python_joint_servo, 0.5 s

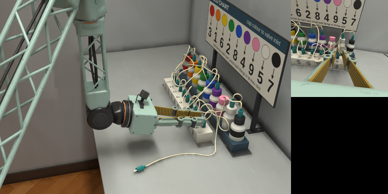R joints 38 46 134 -126 76 -2, 455 -664 941, -2 -97 -23, -100 2 2, 26. Torso joints 37. Base. Camera -421 -276 1630, 82 -20 -54, -24 -97 -1
arm.servo_j([0.660, 0.794, 2.332, -2.206, 1.331, -0.028])
arm.gripper.move(0.026)
torso.move(0.037)
base.move(0.000, 0.000, 0.000)

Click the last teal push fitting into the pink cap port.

arm.servo_j([0.671, 0.531, 2.312, -1.943, 0.837, -0.456])
